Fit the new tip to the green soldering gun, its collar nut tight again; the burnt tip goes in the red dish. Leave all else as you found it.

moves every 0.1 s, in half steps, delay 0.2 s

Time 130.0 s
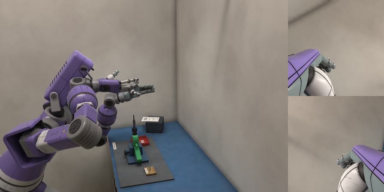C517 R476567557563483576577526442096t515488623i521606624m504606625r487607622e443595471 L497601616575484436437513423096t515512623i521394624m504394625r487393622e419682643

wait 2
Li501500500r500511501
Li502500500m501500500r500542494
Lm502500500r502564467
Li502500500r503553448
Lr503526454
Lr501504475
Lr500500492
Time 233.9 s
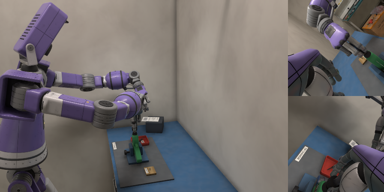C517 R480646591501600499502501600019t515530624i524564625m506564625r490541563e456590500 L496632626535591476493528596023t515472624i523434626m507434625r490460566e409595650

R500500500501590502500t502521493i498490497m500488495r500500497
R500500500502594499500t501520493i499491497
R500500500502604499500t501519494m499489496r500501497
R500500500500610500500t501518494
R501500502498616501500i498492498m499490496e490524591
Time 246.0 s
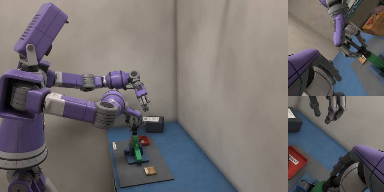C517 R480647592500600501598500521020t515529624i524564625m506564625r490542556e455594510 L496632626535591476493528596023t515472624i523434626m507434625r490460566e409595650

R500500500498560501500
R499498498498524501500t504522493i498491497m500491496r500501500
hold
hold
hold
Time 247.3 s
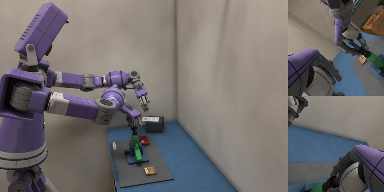C517 R480647592500600500589500454020t516529624i523564625m506563625r490544556e451598528 L496632626535591476493528596023t515472624i523434626m507434625r490460566e409595650

R499498498500390500500t500499500i500502500m500502500e526476401
R498500496500386500500t499499499i500503500m500503500
R499502498500384500500t499498499m500503500
R497502499501384502500e508472419
R497500499501392502500r500499503
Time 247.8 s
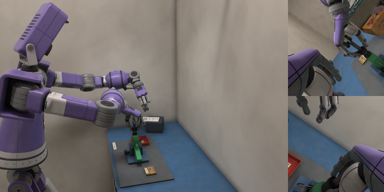C517 R480646591501600500597499524026t516525624i523567625m506566625r490544556e455594509 L496631626535590476493528596023t515472624i523434626m507434625r490460566e409595650

R500498500501404502500i500501500m500501500r500498506e508460465
R500500500501412502500t500500501r500497507
R502498499503416501500r500499505
R500500500503420501500i500501501m500501501r500499504
R501500502501416502500t499500500
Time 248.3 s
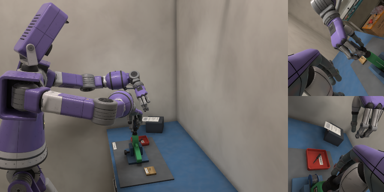C517 R480646591500600499539501592030t516524624i523569625m506569625r490541561e457586497 L496632626535591476493528596023t515472624i523434626m507434625r490460566e409595650

R501500502500412500500
R499500503500406500500t499504500i500497500m500497500r500500501
R499500503500400500500t500505500i501494500m500494500r500500501
R499500503500398500500t500505500i501494500
R498498501500430500500t500501500i500498500m500499500
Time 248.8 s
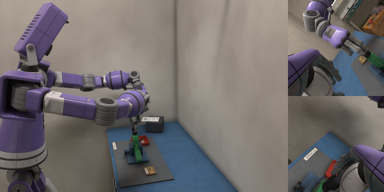C517 R480646591501600500464501593030t515524624i523569626m506569626r490540565e457589506 L496632626535591476493528596023t515472624i523434626m507434625r490460566e409595650

R497498499500474500500t501509498i499496498m500497498r500500499
R501502497499534498500t501520494i498493497m500493496r500500497
R502502499497580499500i499492497e514506403
R502500499500598500500t501515495i499494498r500500497
R500500500500598500500t502516495i499492498m500492497r500500497
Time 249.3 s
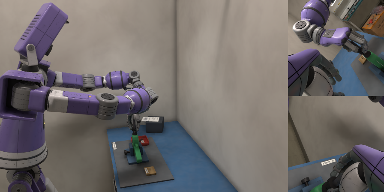C517 R480646591500600500431500572021t515528624i524564625m506565625r490540565e456590519 L496632626535591476493528596023t515472624i523434626m507434625r490460566e409595650

R500500500502594499500t503519494i498491498m500490497
R500500500502588499500t503521493i498489497m500489496r500500497
R500500500503580501500t503522492m499489496r500501497
R500500500501580502500
R500500500501586502500r500501497
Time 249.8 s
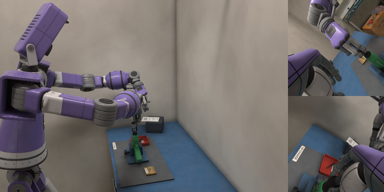C517 R480646591501600499508501600020t515530624i524565625m506565625r490540560e457587498 L496632626535590476493528596023t515472624i523434626m507434625r490460566e409595650

R500500500502590499500
R503500501502598499500
R503500501500608500500i498488496r500501499
R503500501500614500500e492526581
R504500498499614498500
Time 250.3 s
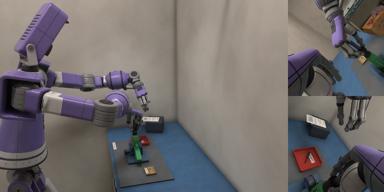C517 R480646591500600500576500565019t515530624i524565625m505565625r490542557e457590500 L496632626535591476493528596023t515472624i523434626m507434625r490460566e409595650

R504500498499616498500
R502500499498612501500t502519493i499491497m500491496e473518601
R501500497498580501500t501509498i499497499m500497499
Rt500501500i500501500m500501500
R501500497499470498500t500499500i500502500m500501500
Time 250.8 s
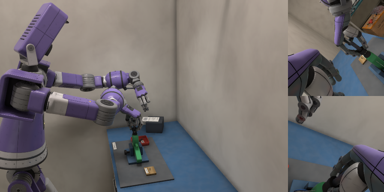C517 R480646592500600501595501468020t515529624i524564625m505564625r490543556e453596523 L496632626535591476493528596023t515472624i523434626m507434625r490460566e409595650

R501500497499418498500t500499500i500502500m500502500
R501500497500392500500t500499499i500503500m500503500e526476401
R499500498500384500500t499498499i500503500m500503500
R498500501500380500500e515470400
R497502499500380500500
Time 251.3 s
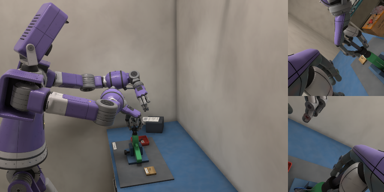C517 R480647591500600500600500498026t515526624i524566625m505566625r490543556e455595516 L496632626535591476493528596023t515472624i523434626m507434625r490460566e409595650

R497498499501390502500t500499500i500501500m500501500r500499504
R497498499501402502500t500499501r500499505e507462459
R498498501503408501500m501501500r500499506
R500498500503414501500r500499505
R503496501503420501500r500499505
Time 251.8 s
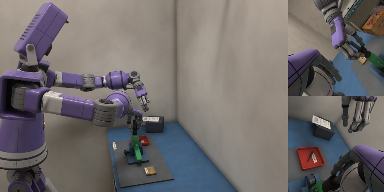C517 R480647591500600498557501582030t515524624i524569625m505569625r490542559e457587498 L496632626535591476493528596023t515472624i523434626m507434625r490460566e409595650

R501496502503422501500
R501498502503418501500
R499500503503412501500i500501500r500500501e491542560
R499500503502406499500t500505500i500496500m500496500
R500502500499398498500
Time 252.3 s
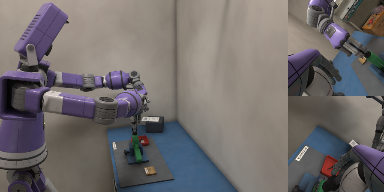C517 R480646591500600499486501599031t515523624i524569625m506569625r490540565e457587501 L496632626535591476493528596023t515472624i523434626m507434625r490460566e409595650

R500500500500416500500t500505500
R498498501500452500500t500504500i500501500m500501500
R500500500497508499500t501509498i499497499m500497499r500500499
R502500499496562497500t502518494i499493498m499493497r500500497
R501502497499594498500t503525491i498489497m499489496e513508388
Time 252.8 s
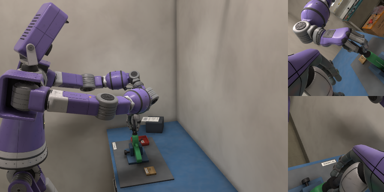C517 R480646591499600501424499565024t515527625i524566625m506566625r490540566e455590523 L496632626535591476493528596023t515472624i523434626m507434625r490460566e409595650

R499500498502600499500i498489497r500500497
R500500500502596499500i498488497m500489496r500500497
R500500500502588499500i498487496
R498500501503584501500t502522492r500500497
R498500501501582502500r500501497e500498480
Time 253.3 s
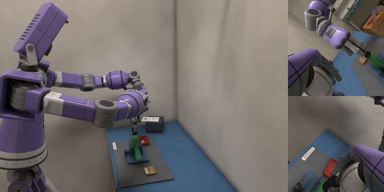C517 R480647591501600499487501599019t515531624i523566625m506565624r490541562e456590501 L496632626535591476493528596023t515472624i523434626m507434625r490460566e409595650

R498500501501586502500
R500500500500588500500r500501497
R501500502502596499500
R501500502502606499500
R503500501500616500500t502522492r500501499e492526577
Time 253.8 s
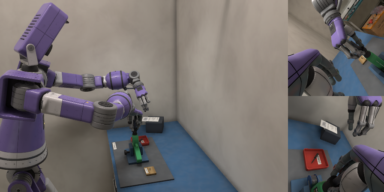C517 R480647591500600500559500581019t515531624i523565625m506565624r490542558e456591497 L496632626535591476493528596023t515472624i523434626m507434625r490460566e409595650

R503500501498618501500
R503500501497618499500
R502502499497618499500e473520608
R501500497497592499500t502524492i499490497
R501500497497546499500
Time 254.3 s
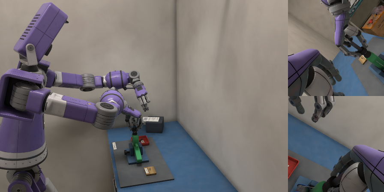C517 R480647592500600501600500495020t514529624i523564625m506564624r490543556e453598516 L496632626535591476493528596023t515472624i523434626m507434625r490460566e409595650

hold
R501500497498502501500
hold
Rt502512497i499495499m500495499
R501500497498502501500t500499500i500499500m500499500
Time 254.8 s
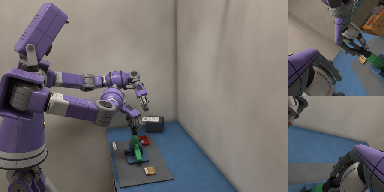C517 R480646592501600501589500455019t514530624i524564625m506564624r490543556e450600527 L496631626535591476493528596023t515472624i523434626m507434625r490460566e409595650

R501500497498478501500i500501500m500501500
R502500499498432501500t500499500i500502500m500502500
R499500498500398500500t499499500i500503500m500503500e528480405
R498502496500386500500t499498500i500503500m500503500
R498502496499382503500i500501500
R500500500499384503500e511472411
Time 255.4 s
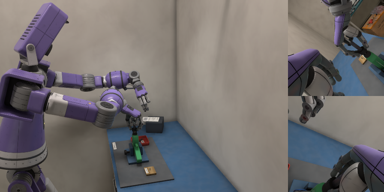C517 R480646592501600500600499493025t515526625i524566625m506566625r490543556e453598517 L496632626535590476493528596023t515472624i523434626m507434625r490460566e409595650

R500500500501388502500t500498500i500501500m500501500r500499504
R498500501503398501500t501499500r500499505e506462453
R499500498503406501500m500501501r500499505
R502496499503414501500i500501501m500501501r500499505
R503498501501420502500r500499505
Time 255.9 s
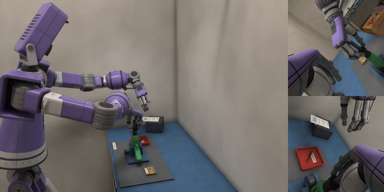C517 R480647591500600499558501581029t514524624i524568625m506568625r490542559e456590497 L496632626535591476493528596023t515472624i523434626m507434625r490460566e409595650

R502498504500420500500i500501500
R501500502501414502500
R501500502501410502500
R501500502500404500500
R499500503500396500500
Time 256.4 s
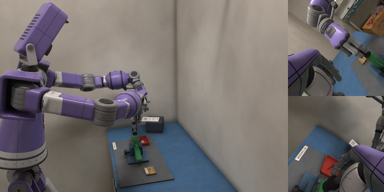C517 R480647591500600499486501599030t515524624i524570625m506569626r490541565e457589501 L496632626535591476493528596023t515472624i523434626m507434625r490460566e409595650

R498500501500416500500t500505500i500496500m500494500r500500501
R498498501500454500500
Rt500505500i500496500m500494500
Rt501500500i500496501m500499500
Rt501506499i500499500m500496499
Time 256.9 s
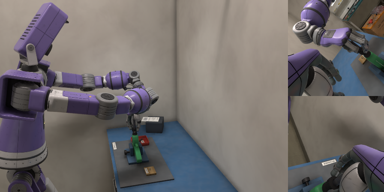C517 R480647592500600501424499565025t515527625i524567625m506566626r490541566e454590523 L496632626535591476493528596023t515472624i523434626m507434625r490460566e409595650

Rt502515496i499495498m500491496r500500497
Rt502524492i498491496m500487494
Rt502524492i498490497r500500497
R500500500500508500500t501521493r500500497
R500500500500544500500t501517495i499493498m500489496r500500497
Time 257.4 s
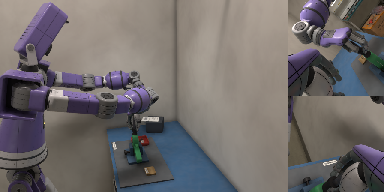C517 R480647591500600500423500564020t516529624i524564625m506564626r490541564e454590524 L496632626535591476493528596023t515472624i523434626m507434625r490460566e409595650

R500500500500582500500t501516495e516510393
R499500498502600499500t501517495r500500497
R501502497502598499500t501519494i499492498
R502500499502594499500t502521493m499487495r500501497
R500502500501586502500i499491498
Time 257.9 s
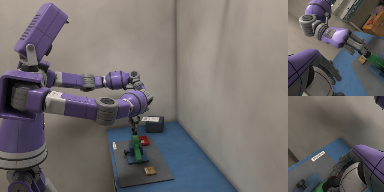C517 R480647591501600499461501592020t515530624i524564625m507565626r490541560e457591507 L496632626535591476493528596023t515472624i523434626m507434625r490460566e409595650

R499502498503584501500r500501498
R499502498503582501500t502520494r500501498
R500502500500586500500t502518494i498492498m499488495
R500502500500590500500t502517495i498493498r500501499
R502502499500602500500t502515495m499489495
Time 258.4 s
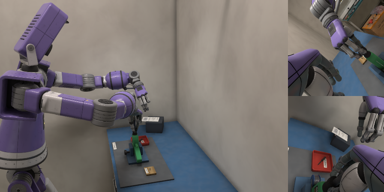C517 R480647591500600500538500592019t515530624i524564625m506565626r490542557e457588496 L496632626535591476493528596023t515472624i523434626m507434625r490460566e409595650

R502502499500608500500
R502500499500616500500t501515496i499493498m500490496
R502500499500614500500t500517495m500490496e484522598
R502500499499616498500t500519494i499492497m500489496
R500500500497608499500
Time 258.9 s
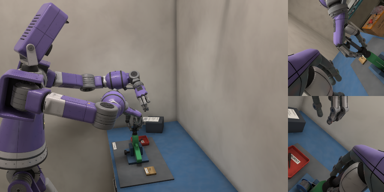C517 R480647591500600501597500526020t516529624i524564625m506564625r490543556e455595508 L496632626535591476493528596023t515472624i523434626m507434625r490460566e409595650

R499502498497570499500
R499500498497526499500i499494498m500490496
Rt502517495i499495499m500491496
R501500497500500500500t502519494i499494498m500489495
Rt501515496i499495499m499491497
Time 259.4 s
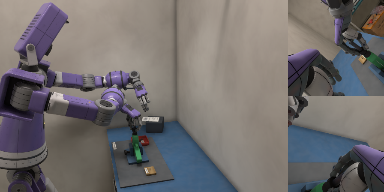C517 R480647592500600500589500454019t514529624i524563625m506564626r490543556e450599528 L496632626535591476493528596023t515472624i523434626m507434625r490460566e409595650

Rt500505499i499498499m500497499
R501500497500494500500t499500500i500501500m500501500e506492493
R501500497500454500500t500499500i500501500m500501500e518486458
R502502499500412500500t500499500i500502500m500502500
R499502498500388500500t500498500i500503500m500503500
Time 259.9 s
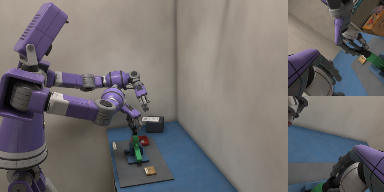C517 R480647592500600500589500455022t515528625i524564625m506564626r490543556e451599527 L496632626535591476493528596023t515472624i523434626m507434625r490460566e409595650

R499500498500384500500t499497500i500504500m500504500e520476398
R498498501500384500500t499497499i500502500
R498498501501384502500m500503500r500499502e510468418
R497500499501394502500t500499500r500499505
R500498500503402501500i500501500r500499505e507460463
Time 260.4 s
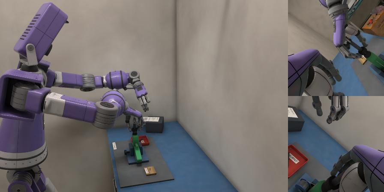C517 R480647591501600499590500544030t515524625i524568625m506569626r490543556e456593505 L496632626535591476493528596023t515472624i523434626m507434625r490460566e409595650

R500498500503410501500t500501501r500499505
R503496501503418501500t500501500r500499505
R501500502503420501500r500499505
R501498502503418501500
R501498502500412500500
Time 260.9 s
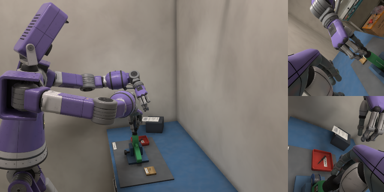C517 R480647591500600499525501597031t515523625i524569625m506570626r490541562e457586497 L496632626535591476493528596023t515472624i523434626m507434625r490460566e409595650

R499500503500408500500i499501501
R499500503500400500500
R500500500500398500500t500502500i500499500m500497499
R498498501500430500500t500505500i500494500m500494500
R498498501500468500500
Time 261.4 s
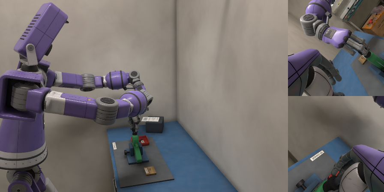C517 R480647591500600500447501585032t515524624i524570626m506570626r490541566e456590512 L496632626535591476493528596023t515472624i523434626m507434625r490460566e409595650

Rt500505500i500495500m500495500
Rt500504499i500499499m500498499
Rt501514496i499495498m500494497r500500498
Rt502522493i498491497m499490495r500500497
Rt503524492i498489497m499488495
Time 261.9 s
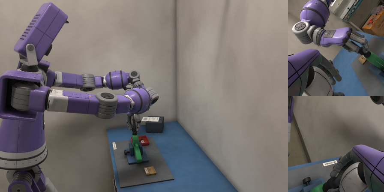C517 R480647591500600500423500564023t515527625i524565625m506566626r490541566e454589524 L496632626535591476493528596023t515472624i523434626m507434625r490460566e409595650

Rt502524492i499488497m499487495r500500497
R501500502r500500497
Rt501517495i499492498m500490497
R501502502r500500497
Rt501518494m500490496
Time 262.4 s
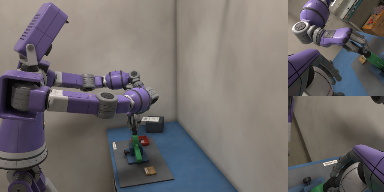C517 R480647591500600500423500564019t515530624i524563625m506564625r490541561e455589524 L496632626535591476493528596023t515472624i523434626m507434625r490460566e409595650

Rt501519493i498492497r500501497
Rt501519494
R501502502500520500500t501518494r500501498
R501502502500562500500t501520493i499491497r500501498
R501502502502592499500t501522492i499490497m500489495e513506388
R502500499502600499500t501523492i498489497r500501499
R502500499503596501500t501524492m500488495
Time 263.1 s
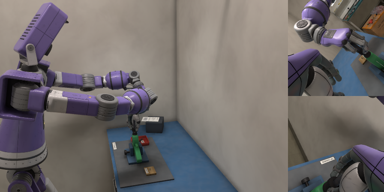C517 R480647591500600499437501577020t516529624i524564625m506564625r490542557e456591517 L496632626535591476493528596023t515472624i523434626m507434625r490460566e409595650

R503502501503592501500t501523492
R500502500503584501500t501522492
R500502500503580501500
R502502499500582500500t502521493i499490496m499488495
R502502499500586500500
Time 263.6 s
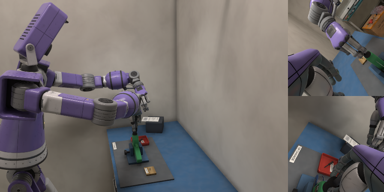C517 R480647591500600499515501599020t515530624i524564625m507565625r490543556e457587498 L496632626535590476493528596023t515472624i523434626m507434625r490460566e409595650

R502502499500594500500t505519494i498491497m499488495
R502500499502604499500t507520494
R504500498502614499500t509521494m499487495
R504500498500616500500t510521493i498491497e491526588
R505500496498616501500t511521493
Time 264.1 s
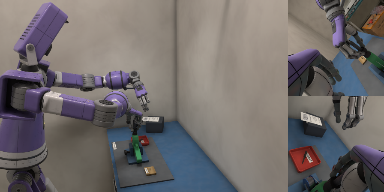C517 R479647592500600500582500558019t509530623i524563625m507566625r490543556e456591502 L496632626535591476493528596023t515472624i523434626m507434625r490460566e409595650

R499500498500486500500t513521494i498493498m499486494
hold
Rt514522493i498491497m500490496
Rt508521493i498488496m500492497
hold
